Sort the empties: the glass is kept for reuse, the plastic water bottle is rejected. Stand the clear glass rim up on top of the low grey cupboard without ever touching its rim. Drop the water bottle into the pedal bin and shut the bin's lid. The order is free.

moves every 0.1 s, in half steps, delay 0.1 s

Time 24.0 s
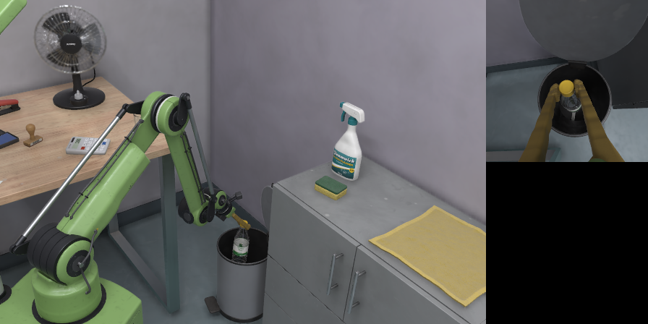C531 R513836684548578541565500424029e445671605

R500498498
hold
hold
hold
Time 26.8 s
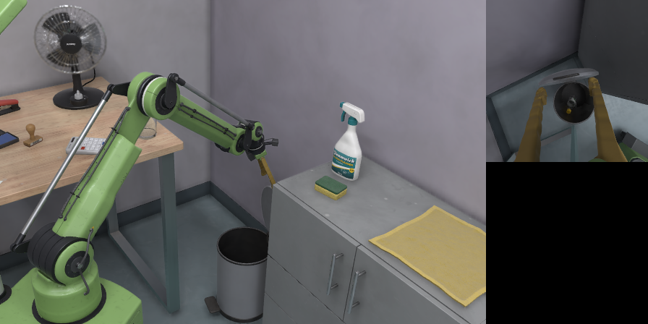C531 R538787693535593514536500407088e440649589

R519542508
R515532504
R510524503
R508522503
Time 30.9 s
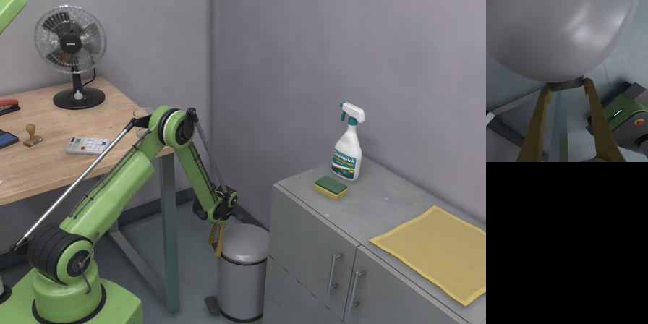C531 R482859671484598494536500407070e449685612

R504504501
R504504501
hold
hold
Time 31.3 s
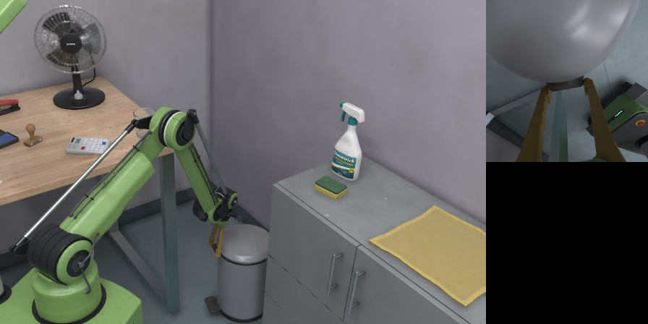C531 R482861671484598494536500407070e449687612

hold
R500498498
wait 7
R500498498500500500526
hold
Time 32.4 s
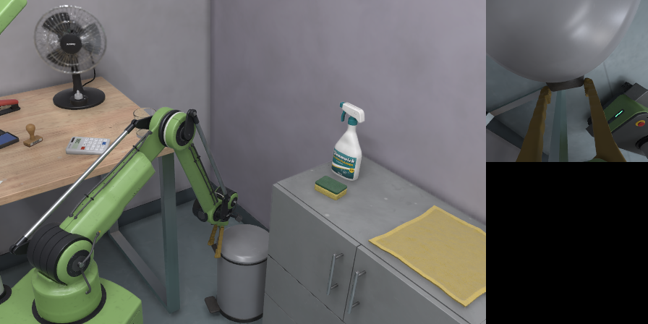C531 R482861671484599494536500407070e449687612

hold
hold
hold
hold
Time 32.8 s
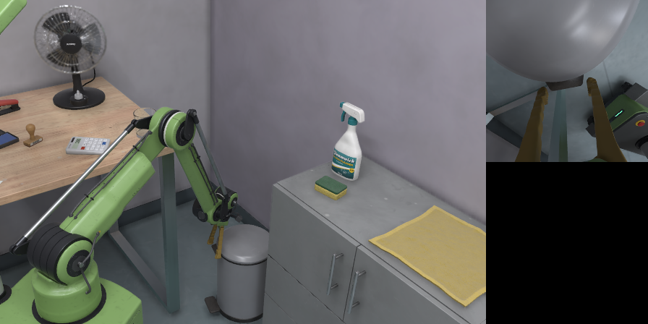C531 R482861671484598494536500407087e449687612

hold
hold
R500494500
R500478500
R500456500
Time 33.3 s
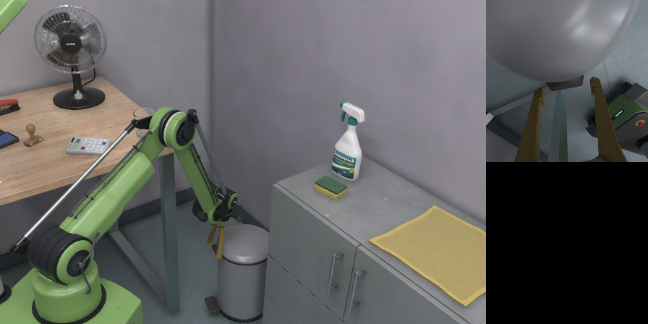C531 R482861671484598494536500407096e449687612

R497428496
R501408494
R515396488
R528394484
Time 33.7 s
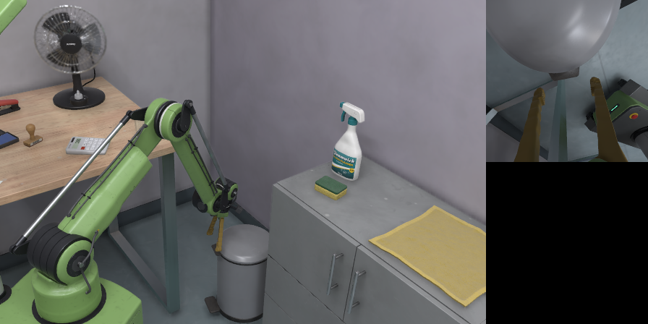C531 R482847670484598494536500407096e446676608

R532394484
R530394486502498498500
R526392486
R522392487501498496500
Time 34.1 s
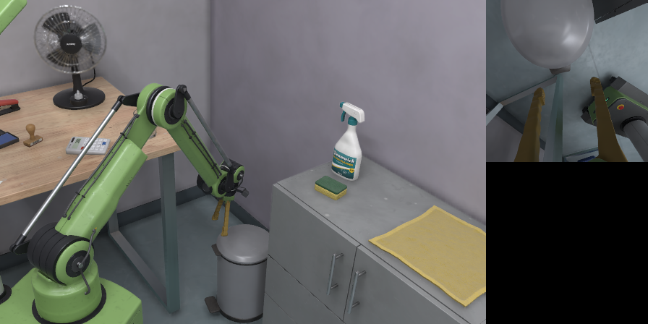C531 R488825667484599494536500407096e443660597

R517390490501496496500
R511388491503496496500
R505390491503496494500
R497388494503494492500
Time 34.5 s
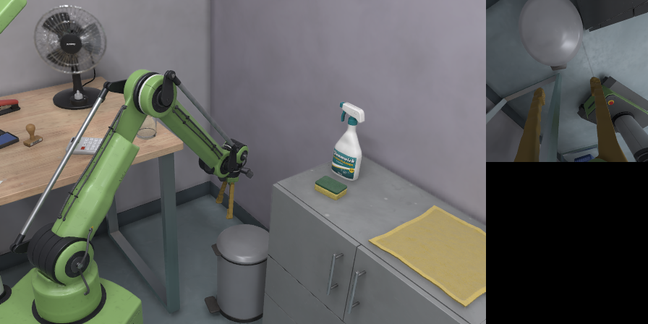C531 R492802665487599495538500408096e437645586

R492388497503494492500
R486390500503494492500
R480390501505492491500
R476392501505492491500
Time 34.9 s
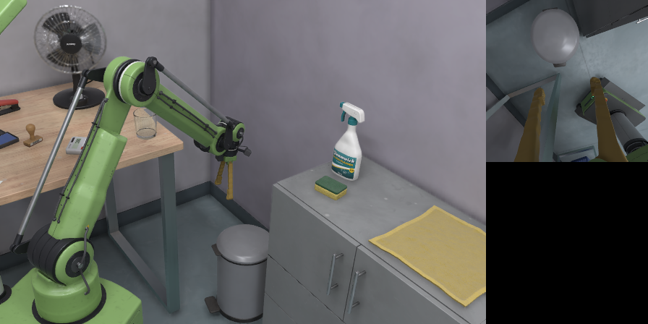C531 R491778665493600496542500409096e426633574

R470392504507492489500
R467392506507492489500
R462394505507490489500
R462398503507490489500
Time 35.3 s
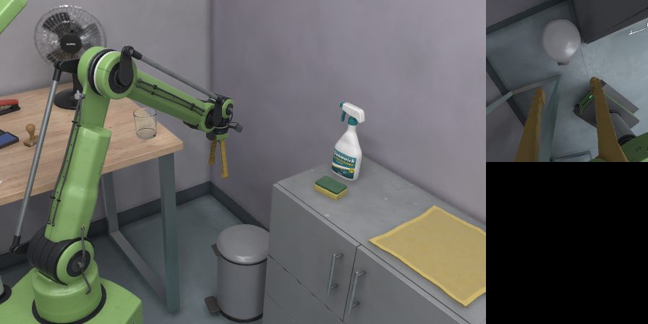C531 R485755666500600500547500412096e413622561

R456396500508490487500
R455398496510490487500
R451400494510488487500
R448402491510486485500
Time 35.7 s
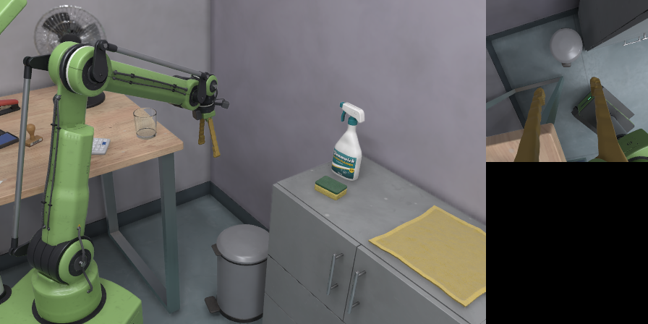C531 R476733666509599506554500416096e401615547

R444406485512486484500
R441410478514484482500
R436416470518482482500
R429424465520482481500
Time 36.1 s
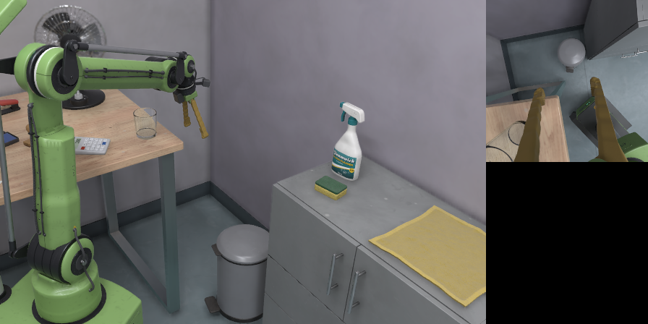C531 R465713663520597515562499422096e388611528

R428438459520480481500
R426448457519480479500
R420454456522480481500
R412460461524480481500
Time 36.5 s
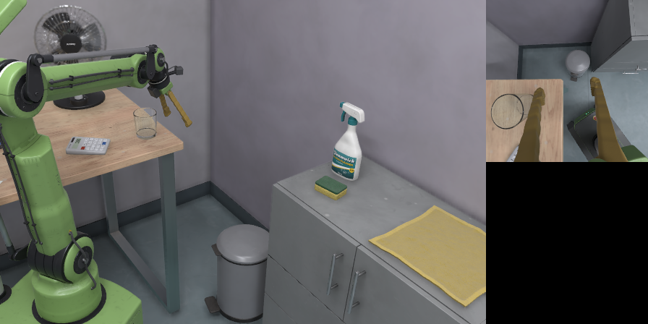C531 R450699655530590532573500431096e376612501

R405470470524478483500
R396480479524478485500
R394496492522480487500
R394510506522482487500
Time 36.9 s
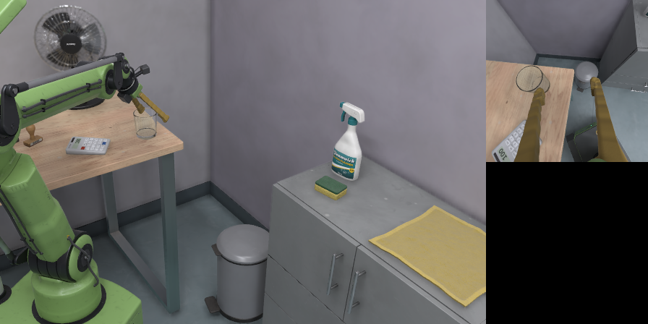C531 R429693649535578551582500443096e373619475

R410522520521482489500
R429530529521482491500
R458532534517486494500
R484526530512490496500
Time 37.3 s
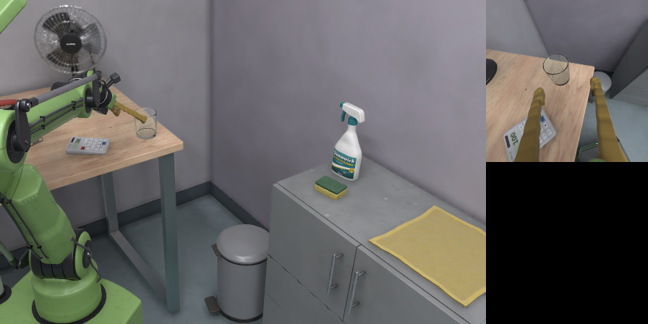C531 R410697652535566567589500454096e381622467

R498514518
R501504504502498500500
R500498498
hold
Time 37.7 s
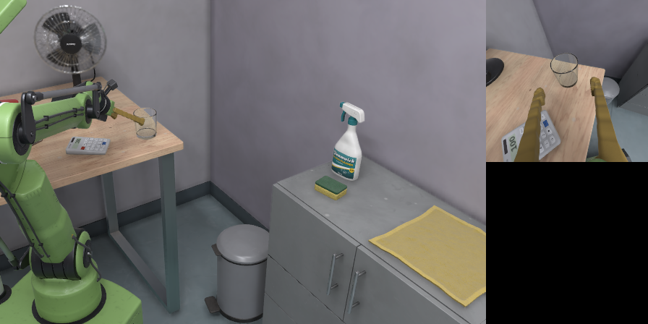C531 R409701657533561572591500458096e382620470

hold
R503506508
R509516519
R515526534
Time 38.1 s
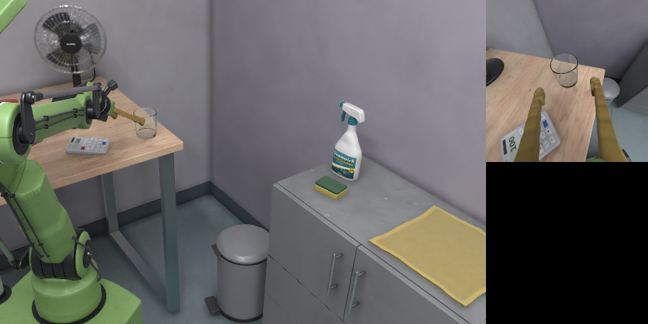C531 R409701657533561572591500458096e382620471

R518534542
R521540550
R522540547
R520538548
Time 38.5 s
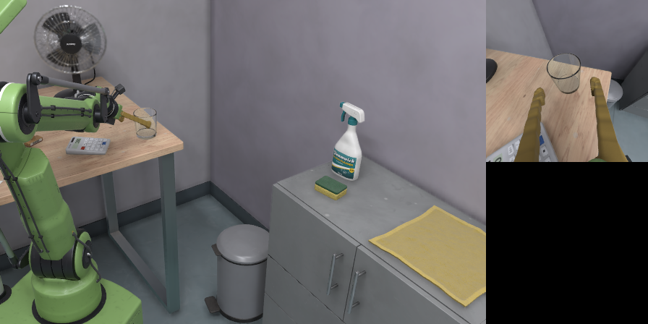C531 R413709667533561572591500458096e381615486

R520534544
R517528536
R512522527
R509516521
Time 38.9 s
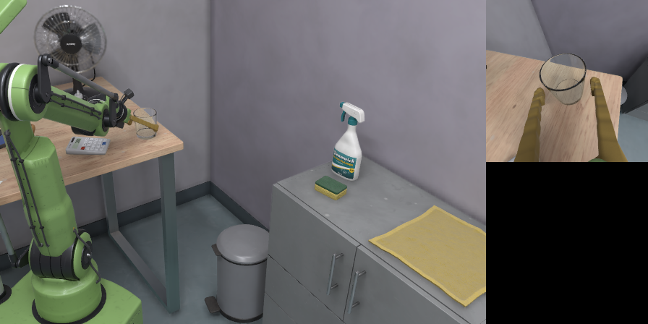C531 R417717676533561572591500458096e381612502

R508512517
R505506507
R500500502
hold
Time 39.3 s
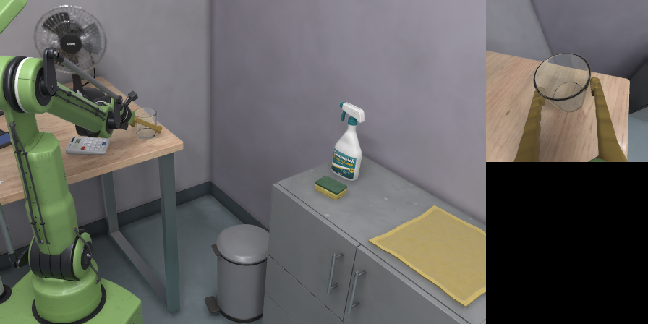C531 R419721680533561572591500458096e382611509

R498498498500500500469
hold
R500496498
hold
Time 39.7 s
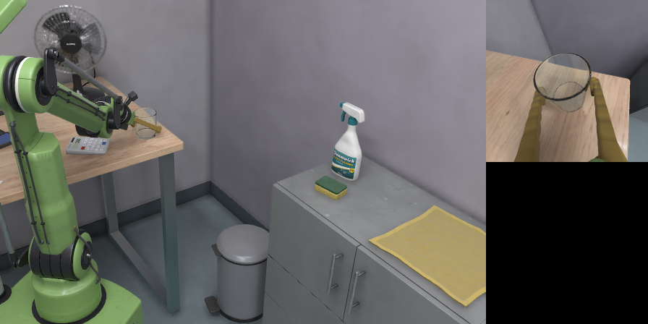C531 R419721680533561572591500458090e382611509

hold
hold
hold
hold
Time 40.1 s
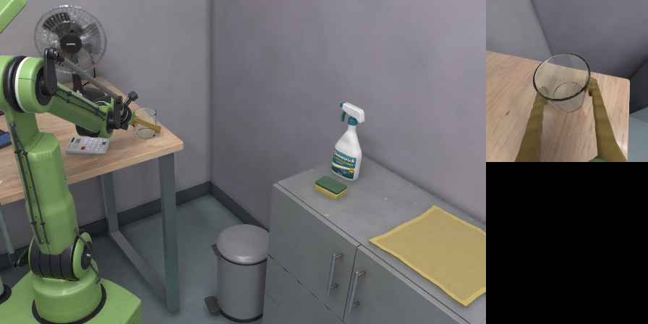C531 R419720680533561572591500458085e382611509

R498494498
R498484498
R500470498
R499456496
R497452496
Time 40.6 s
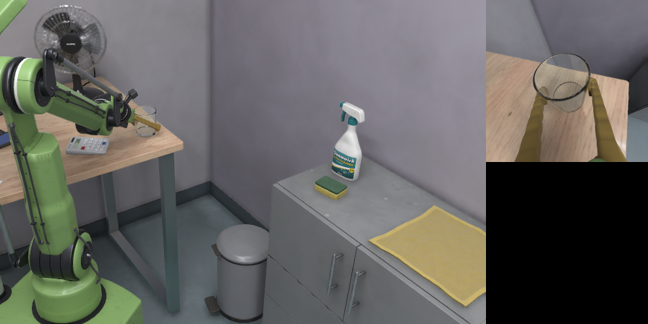C531 R419718680533562572591500458084e382611508

R497460496
R500472498
hold
hold
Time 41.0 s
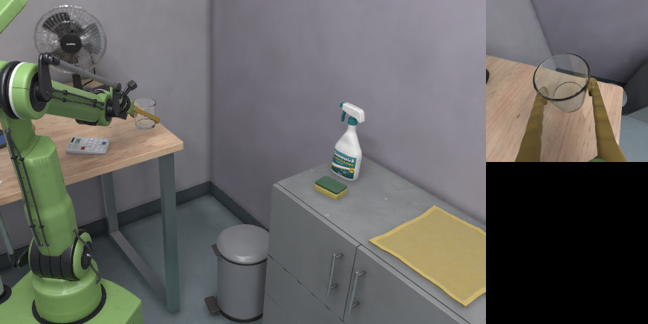C531 R419710680533562572591500458084e381612502

R498496498
hold
hold
R517494494500506500500
R539492489500514500500
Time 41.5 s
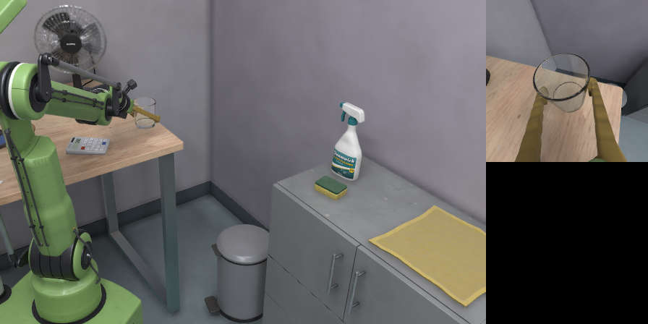C531 R419710680533561572591500458084e381612502

R564488483500522500500
R586486477500530500500
R601486471500534498500
R607486468500534498500
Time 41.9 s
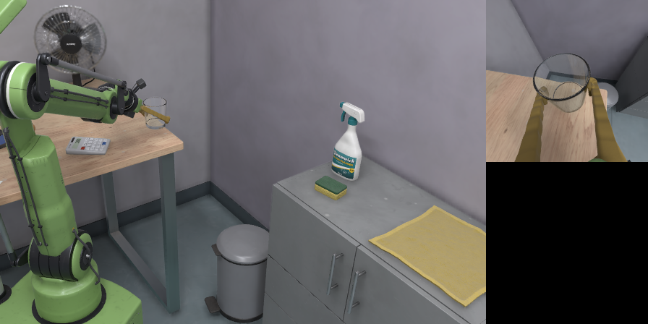C531 R432709678542562566584501446084e380612503

R606486466500534498500
R606488464500532498500
R606490462500530498500
R605492458500530498500
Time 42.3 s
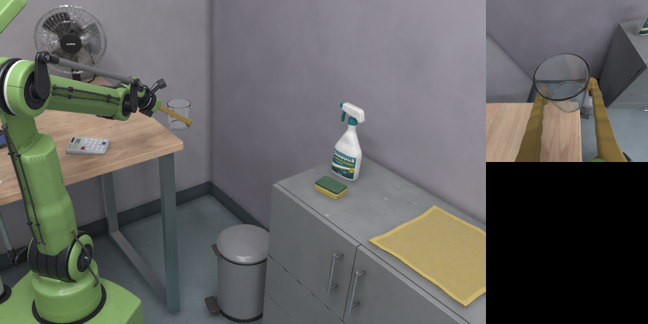C531 R455707671557562555569500428084e380611507

R603492456500528498500
R603494456500526498500
R603494452500524498500
R602496450500522498500
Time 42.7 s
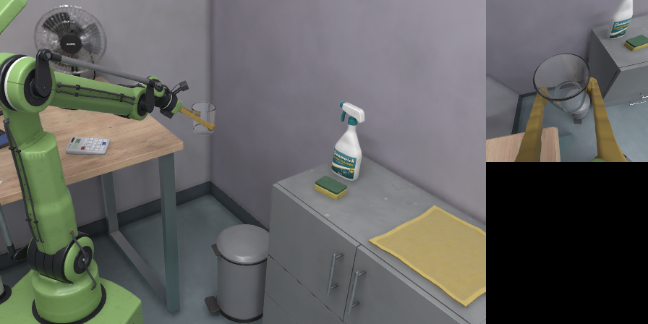C531 R477706663566562543554500416084e380611512

R600498449500522500500
R600498449500520500500
R598498447500518498500
R600500445500516498500
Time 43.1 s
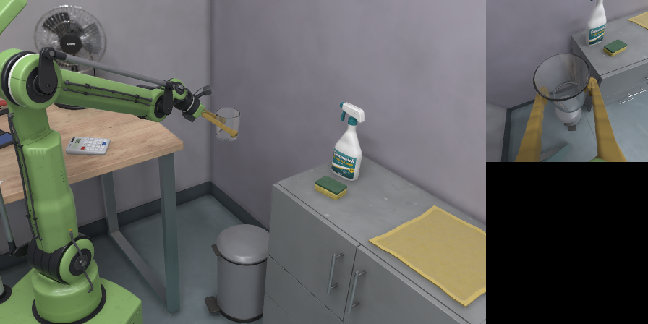C531 R498706652571562532541500409084e382611517

R596502445500516498500
R595502441500514498500
R595504441500512498500
R595506439500512500500
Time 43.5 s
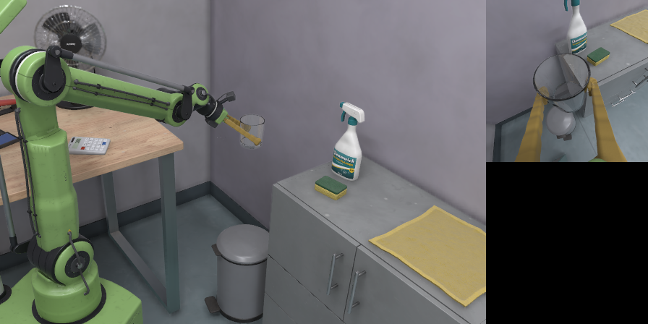C531 R519707641575562525531500405084e386611522

R593506439500510500500
R595506439500510500500
R595506439500510498500
R593508441500510498500
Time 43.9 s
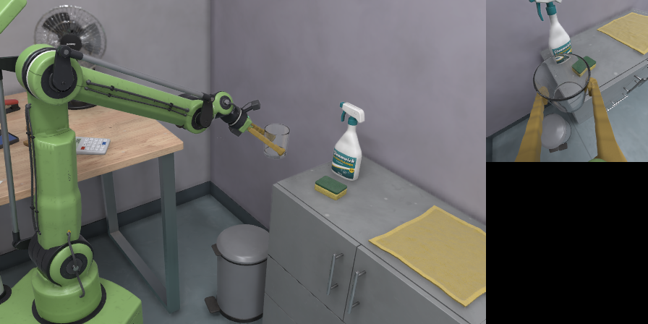C531 R539709629576562519524501403084e392611527

R593508437500510498500
R591510440500510500500
R591512442500508500500
R593512441500508498500
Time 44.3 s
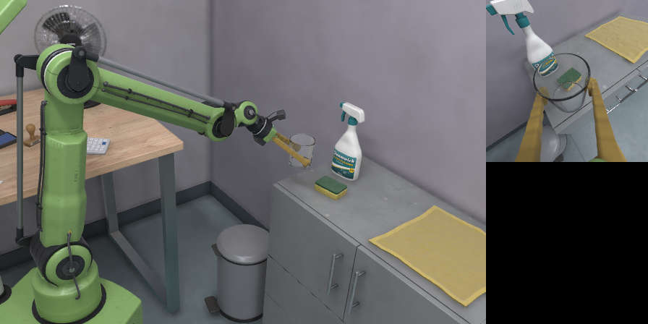C531 R559712616577562514517501402084e402613531

R591514440498508498500
R591516440498506500500
R591518440500506500500
R589520440
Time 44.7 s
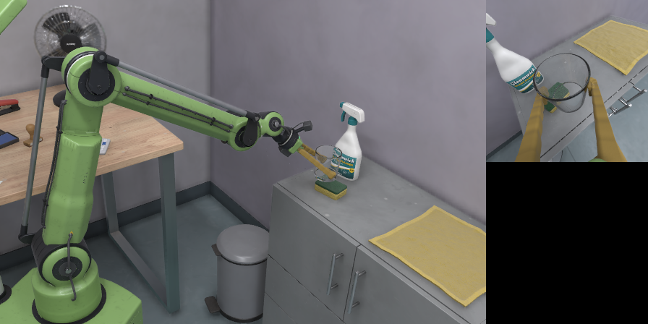C531 R579716604578562510513500401084e414616534

R589524442500504498500
R587528442
R574536450
R555542460
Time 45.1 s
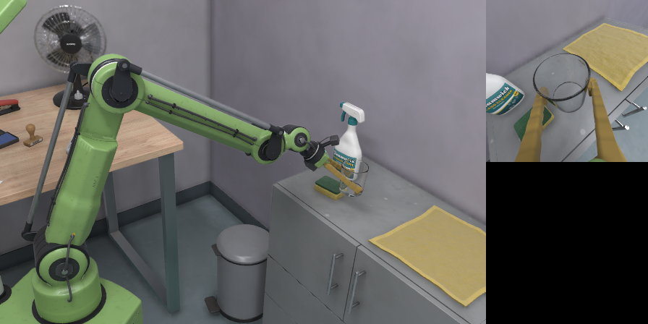C531 R598722592578562508510500401084e428621536

R537548475
R522550483
R507542491
R501534496
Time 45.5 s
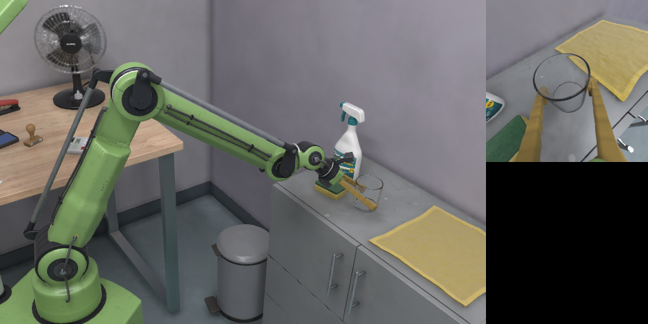C531 R607732586579561508510500400084e438625537

R500518498
hold
hold
hold
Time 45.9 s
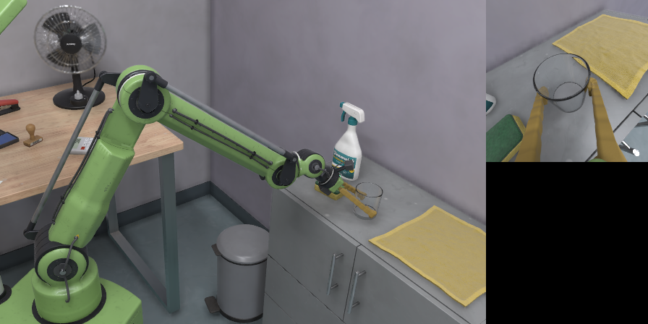C531 R608737586579561508510500400084e441627538

hold
R498500498
R500506498
R500510498
R500510498
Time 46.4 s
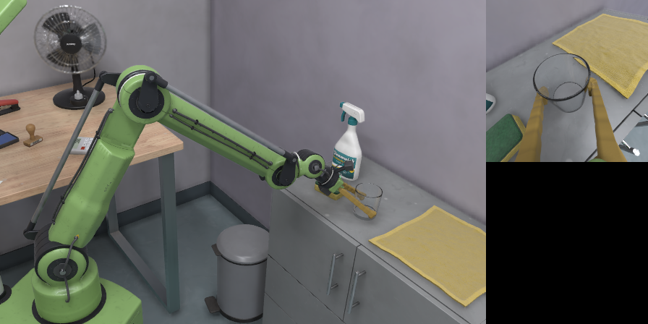C531 R608738586579561508510500400084e441627538

R498508498
R498508498
R498508498
R500508498
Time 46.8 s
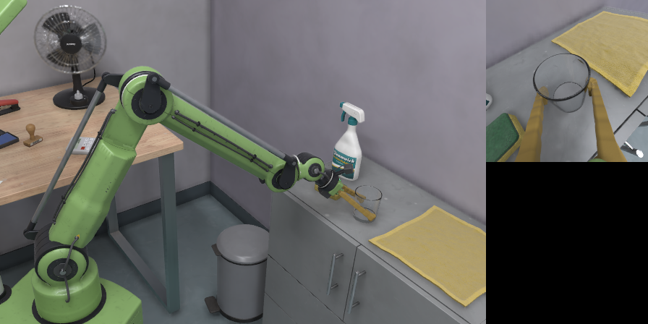C531 R608741586579561508510500400084e443628539

R500496498
hold
hold
hold
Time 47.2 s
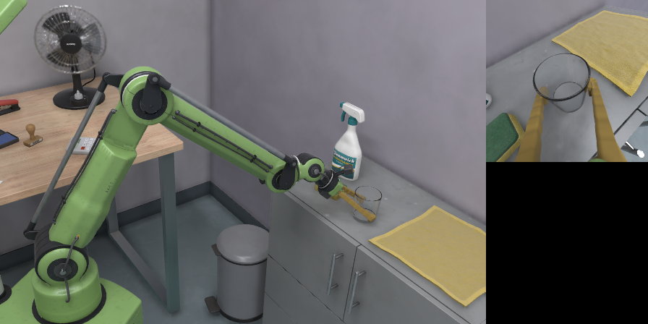C531 R608741586579561508510500400084e443628539

hold
hold
R497498496
R499500496500500500512
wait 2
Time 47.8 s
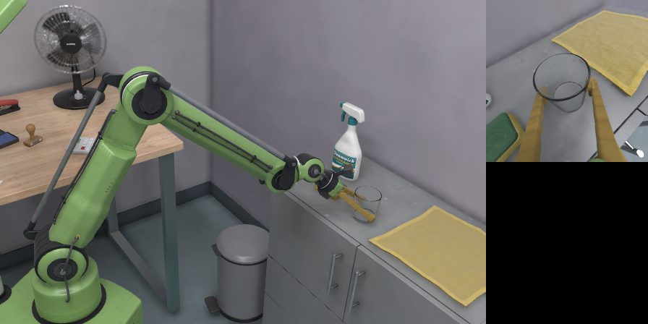C531 R608741586579561508510500400085e443628539

hold
hold
hold
R486488498
R471476496
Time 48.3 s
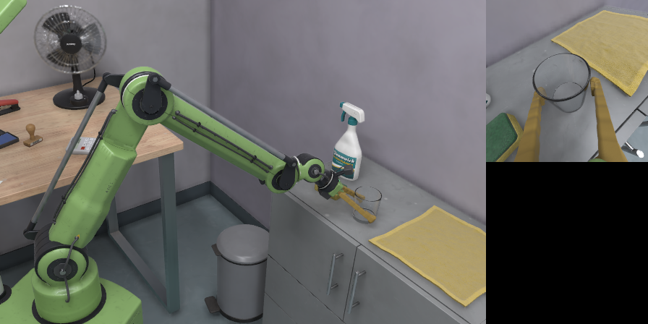C531 R608741586579561508510500400096e443628539

R453462492
R442454491
R434442492
R438438492
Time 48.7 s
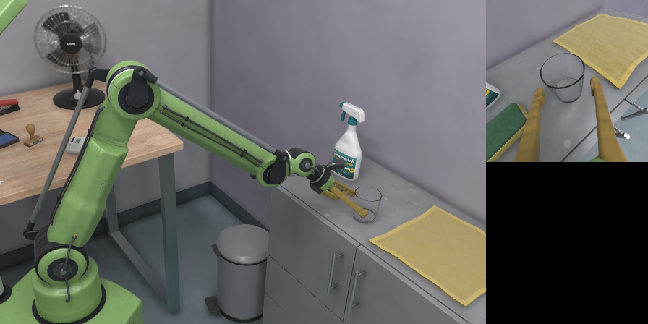C531 R599734585579561508510500400096e433623536

R455432494
R475430495
R492444497
R499460496
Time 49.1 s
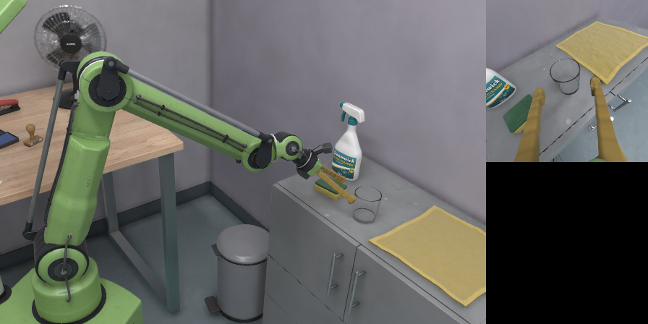C531 R589720584578562508510500400096e419617532

R502480498
R500492498
hold
hold
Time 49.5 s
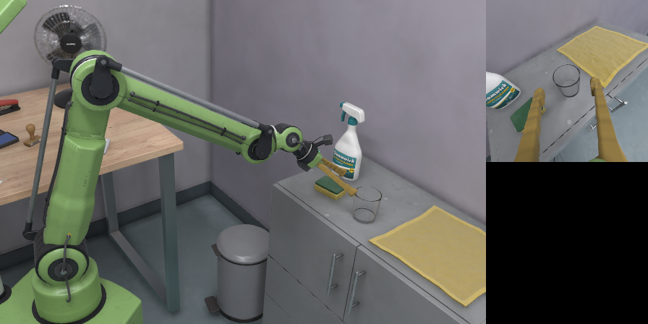C531 R589715584579561508510500400096e417616531

hold
hold
R499500496
hold
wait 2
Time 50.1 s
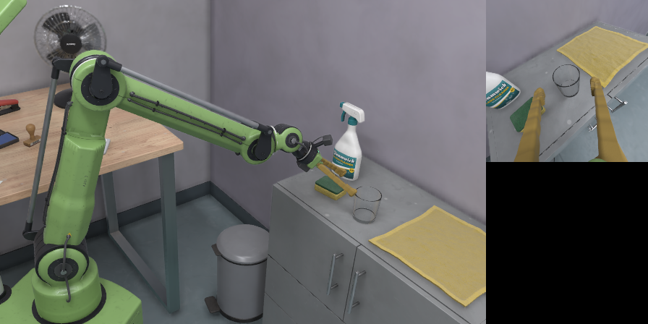C531 R589715584579561508510500400096e417616531

hold
hold
hold
hold
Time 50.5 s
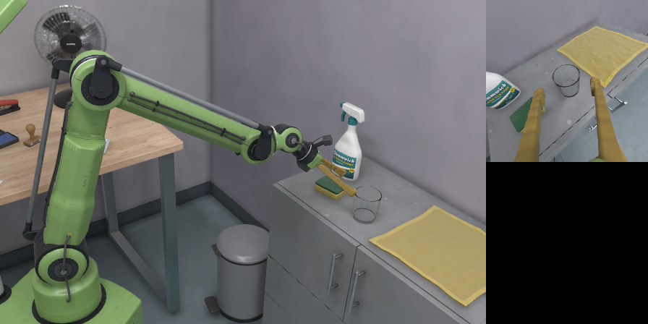C531 R589715584579561508510500400096e417616531

hold
hold
hold
hold
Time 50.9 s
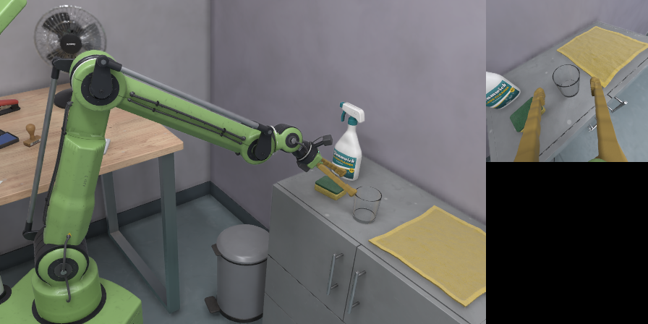C531 R589715584579561508510500400096e417616531

done
